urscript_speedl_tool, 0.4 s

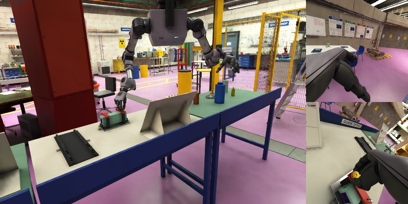R -256 440 1341, 0 100 0, -41 0 -91, 17, tips 13 30 124, 22 62 125, 5 61 125, -12 43 56, -28 40 51. L 436 142 1128, -58 66 -48, -44 24 87, 96, tips 15 12 123, 26 -105 124, 5 -106 125, -16 -106 122, -40 -102 103. Base. Camera 569, -1 28 96, 100 4 0

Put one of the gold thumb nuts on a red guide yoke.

speedl(in_tool([-0.003, 0.002, 0.001, -0.01, 0.00, 1.98]), a=5) # right
rq_move(249) # right
set_thumb([0.004, 0.000, 0.000]) # right
set_index([0.000, 0.000, 0.000]) # right
set_middle([0.000, 0.000, 0.000]) # right
set_ring([0.000, 0.000, 0.000]) # right
set_little([0.000, 0.000, 0.000]) # right
speedl(in_tool([0.000, 0.000, 0.000, 0.00, 0.00, 0.00]), a=5) # left
rq_move(0) # left
set_thumb([0.000, 0.000, 0.000]) # left
set_index([0.000, 0.000, 0.000]) # left
set_middle([0.000, 0.000, 0.000]) # left
set_ring([0.000, 0.000, 0.000]) # left
set_little([0.000, 0.000, 0.000]) # left
set_base([0.000, 0.000, 0.000])
